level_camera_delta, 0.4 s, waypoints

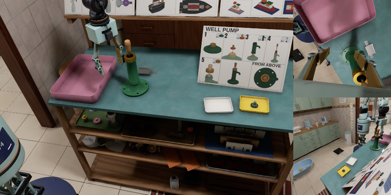R -266 767 1100, 1 100 -2, 74 1 67, 110. Base. Camera 935, -7 67 74, 99 11 0

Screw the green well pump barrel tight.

R590501510502500501501 B500500500
